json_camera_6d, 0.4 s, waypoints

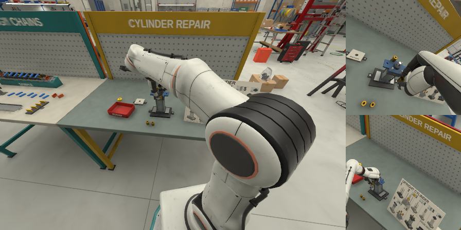R -78 -117 692, 3 69 73, 42 -67 62, 2, tips 21 49 176, 22 83 178, 9 62 94, -14 57 83, -30 58 75. Base. Camera 589, 0 -73 -69
{"arm": {"position": [-0.078, -0.117, 0.692], "rotation": [-0.908, -0.286, 0.306, 0.417, -0.669, 0.615], "gripper": 0.002, "thumb": [0.021, 0.049, 0.176], "index": [0.022, 0.083, 0.178], "middle": [0.009, 0.062, 0.094], "ring": [-0.014, 0.057, 0.083], "little": [-0.030, 0.058, 0.075]}, "base": [0.000, 0.000, 0.000]}

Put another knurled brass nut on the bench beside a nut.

{"arm": {"position": [-0.090, -0.025, 0.714], "rotation": [-0.979, -0.144, 0.143, 0.203, -0.716, 0.668], "gripper": 0.000, "thumb": [0.023, 0.065, 0.171], "index": [0.025, 0.067, 0.172], "middle": [0.009, 0.063, 0.090], "ring": [-0.014, 0.059, 0.081], "little": [-0.030, 0.059, 0.073]}, "base": [0.000, 0.000, -0.001]}
